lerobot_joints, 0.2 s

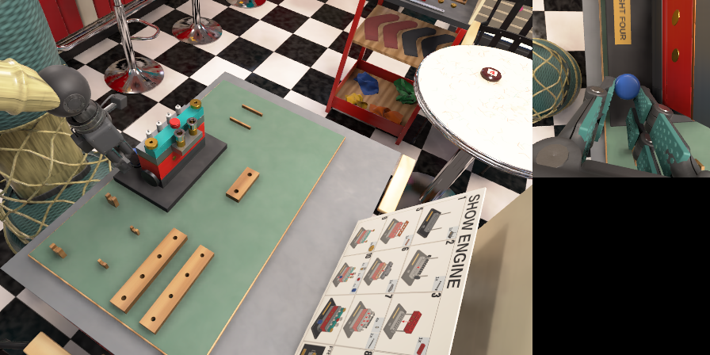R joints 126 21 56 126 109 41 3, 533 89 70, 2 27 -96, 100 -7 0, 26. Torso joints 560. Base. Camera 1085 -101 724, -36 48 -80, 71 70 10
{"j1.pos": 126.2, "j2.pos": 21.0, "j3.pos": 56.0, "j4.pos": 125.8, "j5.pos": 108.9, "j6.pos": 41.4, "j7.pos": 3.2, "grip.pos": 23, "t1.pos": 559.8, "forward.pos": 0.0, "left.pos": 0.0, "turn_left.pos": 0.0}

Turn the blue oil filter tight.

{"j1.pos": 131.4, "j2.pos": 16.8, "j3.pos": 52.1, "j4.pos": 128.0, "j5.pos": 104.7, "j6.pos": 36.6, "j7.pos": 26.5, "grip.pos": 0, "t1.pos": 559.7, "forward.pos": 0.1, "left.pos": 0.0, "turn_left.pos": 0.0}
